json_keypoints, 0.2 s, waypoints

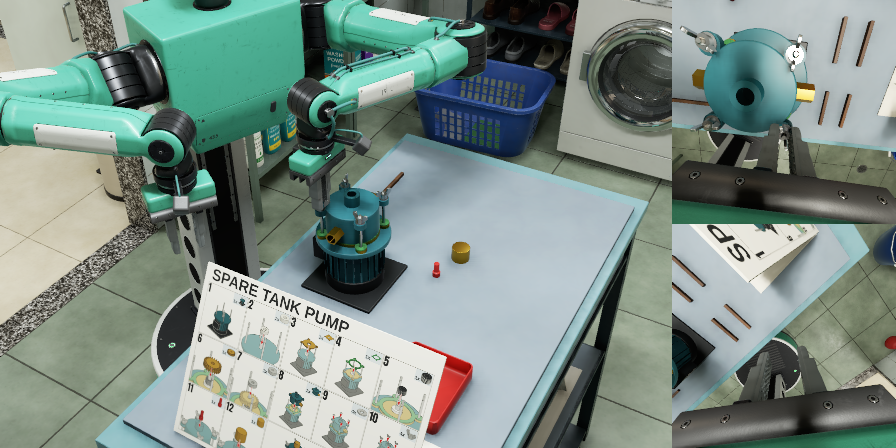R 518 -313 260, -1 -1 -100, -16 -99 1, 32. L 507 -40 219, 1 1 -100, 36 -93 0, 12. Base. Camera 1564 -676 1123, -67 42 -61, 56 83 -4
{"right": {"points": [519.0, -312.4, 380.3, 521.7, -287.8, 260.1, 513.5, -338.7, 260.6]}, "left": {"points": [505.9, -40.5, 339.1, 512.5, -54.7, 219.0, 501.1, -24.8, 219.1]}, "base": [0.0, 0.0, 0.000]}

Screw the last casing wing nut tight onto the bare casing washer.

{"right": {"points": [518.8, -312.4, 380.4, 521.6, -287.8, 260.1, 513.3, -338.7, 260.6]}, "left": {"points": [505.8, -40.3, 338.2, 504.3, -53.1, 218.2, 507.4, -26.3, 218.3]}}
